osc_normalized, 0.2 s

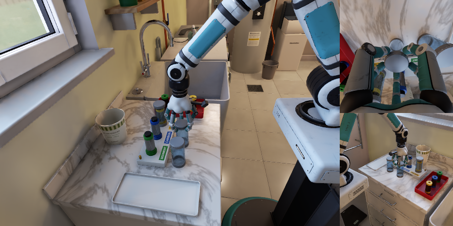R 531 -85 120, 0 0 -100, 93 36 0, 60, tips 0 -36 147, 35 -11 147, 23 32 146, -23 31 146, -35 -11 147. Base. Camera 479 557 650, 12 -80 -59, -99 -9 -8

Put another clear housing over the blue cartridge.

[0.000, 0.000, 0.000, 0.000, 0.000, 0.000, 0.33, 0.000, 0.019, 0.000, -0.017, 0.008, 0.000, -0.010, -0.007, 0.000, 0.007, -0.010, 0.000, 0.018, 0.003, 0.000, 0.000, 0.000, 0.000]
